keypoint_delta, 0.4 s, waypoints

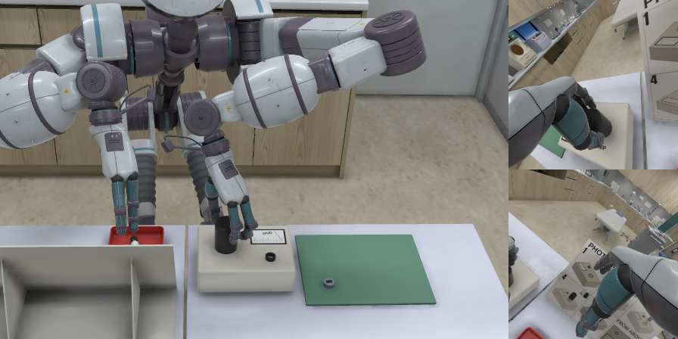R -223 949 1198, 0 100 0, 25 0 -97, 119, tips 21 -14 152, 30 130 154, 6 130 155. L -14 1068 1280, 0 100 0, -63 0 77, 57, tips 21 -19 153, 30 -97 155, 6 -97 155. Camera 1935, 3 58 82, 100 -5 0

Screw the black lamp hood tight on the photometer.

R500500500 L499501499506500497497500507t500496500i500506500m500504500
